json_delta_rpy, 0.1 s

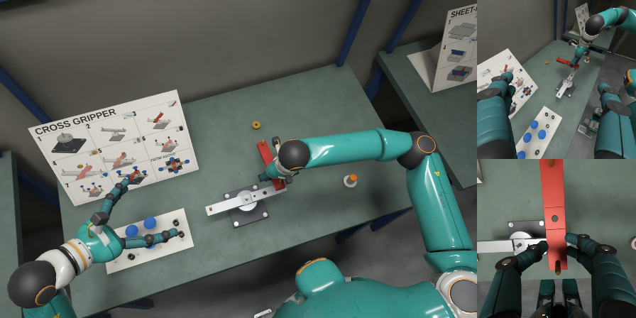R 464 -6 151, 19 0 -98, 1 -100 0, 24, tips 0 -20 145, 12 20 147, -12 21 146. L 387 339 403, 45 -75 -48, -86 -51 -2, 126, tips 0 75 145, 12 -74 147, -12 -74 147. Base. Camera 137 223 1108, 39 -13 -91, -30 -95 1

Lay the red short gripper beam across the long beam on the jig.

{"right": {"grip": 0.07}, "base": {"forward": -10.3, "left": 15.0, "turn_left": 0.0}}
